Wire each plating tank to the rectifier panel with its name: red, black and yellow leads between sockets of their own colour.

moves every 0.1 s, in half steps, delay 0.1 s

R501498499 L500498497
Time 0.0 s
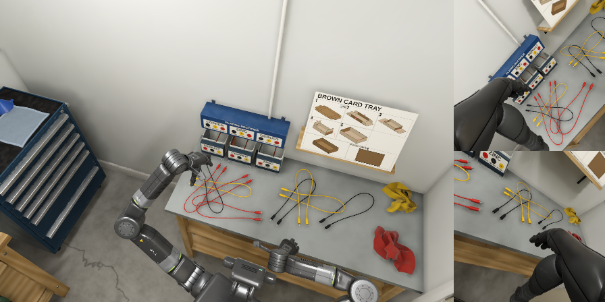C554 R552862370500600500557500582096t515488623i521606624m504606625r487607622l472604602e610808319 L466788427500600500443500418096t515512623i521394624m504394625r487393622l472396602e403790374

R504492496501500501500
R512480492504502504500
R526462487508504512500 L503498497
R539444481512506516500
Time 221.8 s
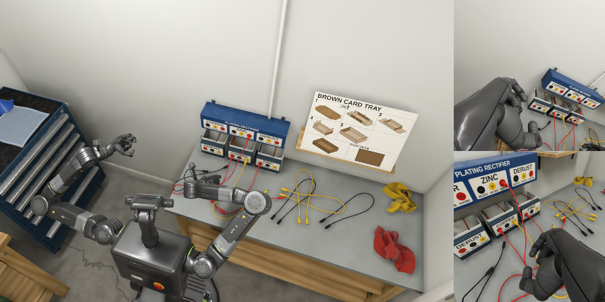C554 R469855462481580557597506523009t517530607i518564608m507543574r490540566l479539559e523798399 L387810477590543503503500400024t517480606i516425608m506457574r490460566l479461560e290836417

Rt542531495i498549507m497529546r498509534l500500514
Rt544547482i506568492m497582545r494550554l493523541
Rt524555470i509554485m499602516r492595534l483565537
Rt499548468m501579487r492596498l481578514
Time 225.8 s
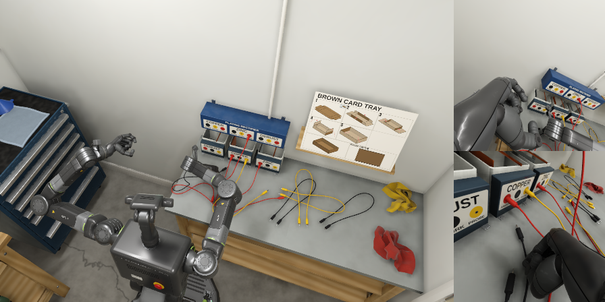C554 R470899495502597525600500494000t521544581i517548624m506544575r490540566l478539560e495834430 L387810477590543503503500400024t517480606i516425608m506457574r490460566l479461560e290836417

R483498454
R486498454
R490498453
R495498453
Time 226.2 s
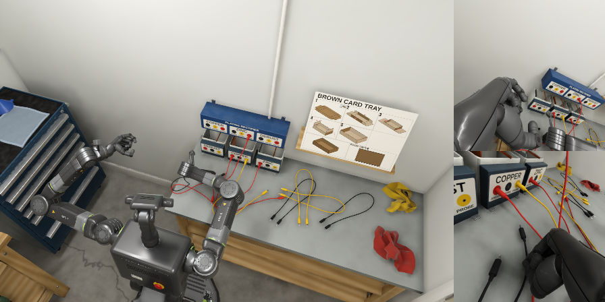C554 R466899487502597525600500494000t521544581i517548624m506544575r490540566l478539560e498833429 L387810477590543502503500400024t517480606i516425608m506457574r490460566l479461560e290836417

R498498453
R500498452
R498492456
R499482463e507470493
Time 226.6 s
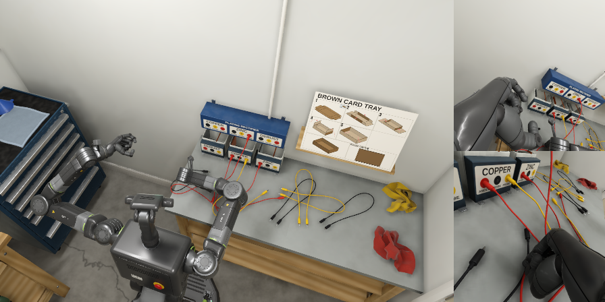C554 R466899478502597525600500494000t521544581i517548624m506544575r490540566l478539560e502833427 L387810477590543502503500400024t517480606i516425608m506457574r490460566l479461560e290836417

R499466474e503454492
R501450486e498446491
R502438493e495440488
R503434497e494440487
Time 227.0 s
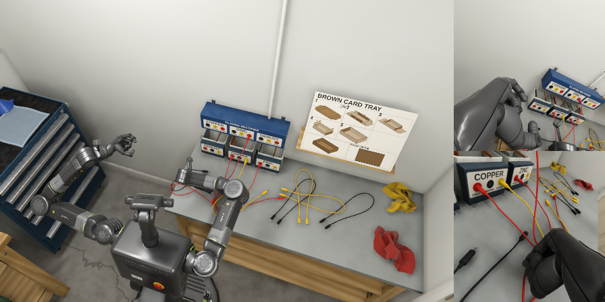C554 R465892474502597525600500494000t521544581i517548624m506544575r490540566l478539560e503826426 L387810477590543502503500400024t517480606i516425608m506457574r490460566l479461560e290836417

R501438499
R501448499
R500464497e493468493
R501480499
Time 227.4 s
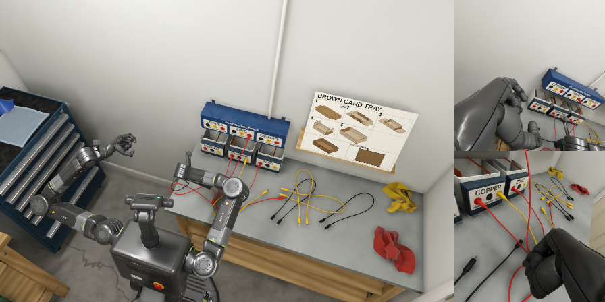C554 R465881474502597524600500494000t521544581i517548624m506544575r490540566l478539560e502816423 L387810477590543503503500400024t517480606i516425608m506457574r490460566l479461560e290836417

hold
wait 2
R500498497t500500501i499503501
Rt499499514i498516503
Rt497484536i497536504
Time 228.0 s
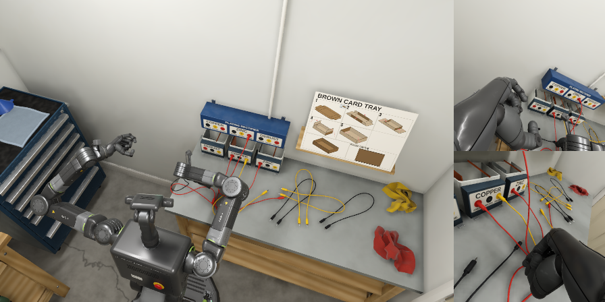C554 R465880474502597524600500494000t521544581i517548625m506544575r490540566l478539560e501813422 L387810477590543503503500400024t517480606i516425608m506457574r490460566l479461560e290836417

Rt495456542i498549500
Rt496450529i500545496l501500500
Rt498461509
Rt499480498
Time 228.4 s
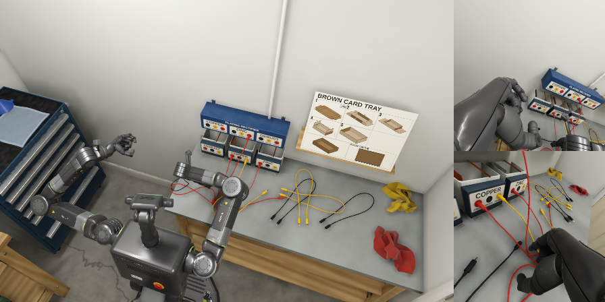C554 R465880474502597524600500494046t516509625i515595627m506544575r490540566l478539560e501813423 L387810477590543503503500400024t517480606i516425608m506457574r490460566l479461560e290836417

Rt499491498
hold
R504492496501500501500
R509482492504496502500
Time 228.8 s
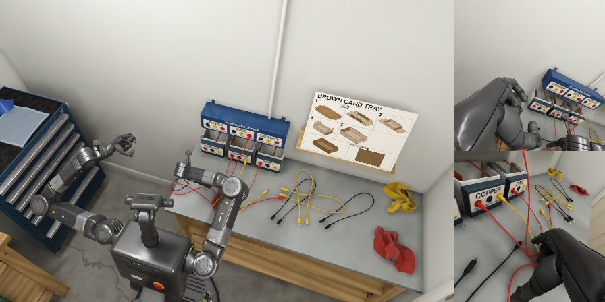C554 R465880474502597524600500494071t515489623i515606624m506544575r490540566l479539560e501813423 L387810477590543503503500400024t517480606i516425608m506457574r490460566l479461560e290836417

R516464485508492500500
R524446479513486499500
R534424472517482501500e544432441
R543406464521476503500e557422420
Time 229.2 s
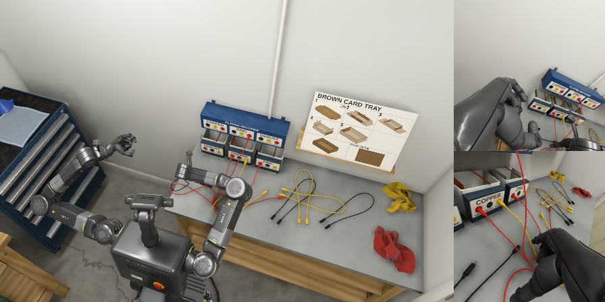C554 R468874472500596529600500499072t515488623i515606624m506544575r490540566l479539560e506809419 L387810477590543502503500400024t517480606i516425608m506457574r490460566l479461560e290836417

R549392459524474503500
R551384455527472503500
R553384455528470504500
R558384454528468507500
